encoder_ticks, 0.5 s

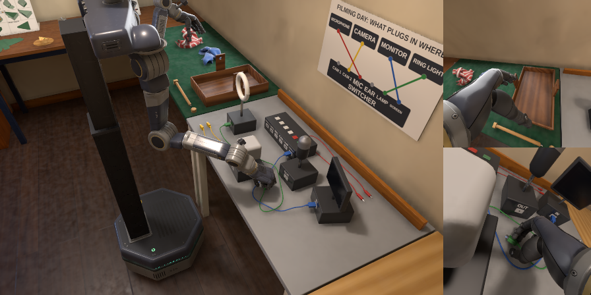R joints 70 7 -23 79 27 -55 -30, 408 -457 28, 5 11 -99, 92 -39 0, 22, tips 15 29 125, 24 65 125, 6 65 125, -10 40 66, -21 39 60. L joints 34 31 0 123 21 -112 25, 441 330 361, 24 -34 -91, -82 -57 0, 96, tips 15 12 123, 21 -106 124, 4 -106 125, -13 -107 122, -28 -104 102. Torso joints 732. Base. Camera -92 -1187 1011, 30 68 -67, 91 -41 -1
2842,2129,1782,2952,2353,1418,1710,22,15,29,125,24,65,125,6,65,125,-10,40,66,-21,39,60,2434,2396,2045,3451,2283,772,2331,96,15,12,123,21,-106,124,4,-106,125,-13,-107,122,-28,-104,102,732,0,0,2048

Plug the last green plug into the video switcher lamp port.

2843,2126,1783,2953,2353,1418,1707,22,15,29,125,24,65,125,6,65,125,-10,40,66,-21,39,59,2433,2396,2045,3451,2283,772,2331,96,15,12,123,21,-106,124,4,-106,125,-13,-107,122,-28,-104,102,732,0,0,2048
